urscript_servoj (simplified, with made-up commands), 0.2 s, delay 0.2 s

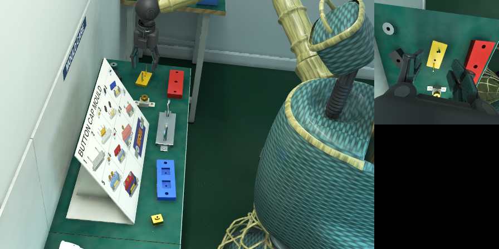R joints 127 42 54 102 -65 -77 -53, 744 -213 81, -1 0 -100, -98 -21 1, 63. Torso joints 434. Camera 86 1070 1099, 25 -70 -67, -90 -42 10
servoj([2.2113, 0.7280, 0.9496, 1.7782, -1.1323, -1.3398, -0.9292])
rq_move(111)
set_torso([0.434])

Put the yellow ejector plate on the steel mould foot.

servoj([2.1774, 0.7298, 0.9382, 1.7890, -1.1636, -1.3030, -0.9189])
